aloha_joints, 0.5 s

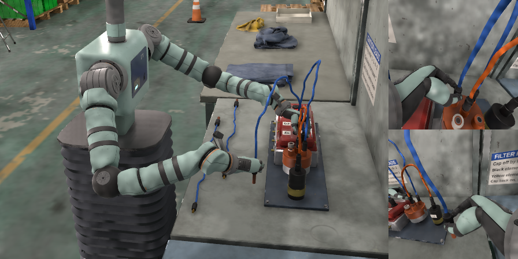R joints 14 47 -4 103 88 -57 55, 510 -265 994, 13 78 -61, 99 -17 0, 5, tips 13 26 104, 13 50 105, 6 38 53. L joints 55 22 -42 65 50 -39 90, 663 4 972, 18 -79 -59, -96 -26 5, 4, tips 11 -27 104, 15 -49 106, 6 -38 53. Torso joints 312. Base. Camera 576 -1479 1729, -18 88 -45, 98 18 -4
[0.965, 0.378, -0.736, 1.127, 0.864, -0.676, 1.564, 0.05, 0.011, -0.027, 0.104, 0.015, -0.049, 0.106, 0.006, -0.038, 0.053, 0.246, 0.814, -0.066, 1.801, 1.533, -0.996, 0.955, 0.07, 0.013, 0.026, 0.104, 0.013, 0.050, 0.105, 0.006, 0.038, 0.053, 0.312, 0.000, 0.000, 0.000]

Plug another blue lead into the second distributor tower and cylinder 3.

[0.996, 0.374, -0.748, 1.090, 0.931, -0.723, 1.553, 0.00, 0.014, -0.041, 0.099, 0.016, -0.033, 0.099, 0.006, -0.038, 0.053, 0.247, 0.813, -0.067, 1.800, 1.533, -0.996, 0.955, 0.00, 0.013, 0.039, 0.100, 0.015, 0.037, 0.100, 0.006, 0.038, 0.053, 0.312, 0.000, 0.000, 0.000]
